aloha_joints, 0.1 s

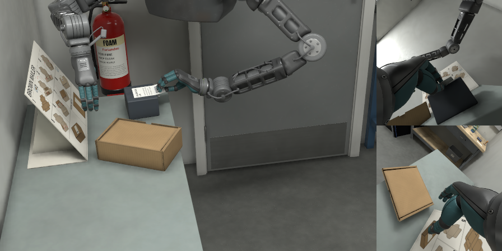R joints 78 16 -68 68 69 -80 7, 641 -28 1021, -19 -16 -97, 74 63 -25, 82, tips 15 -1 125, 21 97 126, 4 95 125, -13 95 121. L joints 0 57 -63 122 39 36 -14, 309 27 901, 51 -78 -37, -20 31 -93, 0, tips 16 -41 124, 21 -53 125, 4 -54 125, -13 -52 122. Torso joints 351. Base. Camera 2001 1034 1897, -76 -41 -51, -44 90 -5
[0.007, 0.993, -1.096, 2.124, 0.672, 0.631, -0.242, 0.00, 0.016, -0.041, 0.124, 0.021, -0.053, 0.125, 0.004, -0.054, 0.125, -0.013, -0.052, 0.122, 1.361, 0.272, -1.184, 1.180, 1.196, -1.396, 0.128, 0.85, 0.015, -0.001, 0.125, 0.021, 0.097, 0.126, 0.004, 0.095, 0.125, -0.013, 0.095, 0.121, 0.351, 0.000, 0.000, 0.000]

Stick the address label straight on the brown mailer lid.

[-0.007, 1.019, -1.065, 2.183, 0.703, 0.596, -0.260, 0.00, 0.016, -0.049, 0.121, 0.020, -0.049, 0.123, 0.004, -0.050, 0.124, -0.012, -0.050, 0.121, 1.360, 0.272, -1.184, 1.180, 1.197, -1.396, 0.129, 0.66, 0.015, 0.009, 0.124, 0.021, 0.087, 0.125, 0.004, 0.083, 0.125, -0.013, 0.083, 0.121, 0.351, 0.000, 0.000, 0.000]
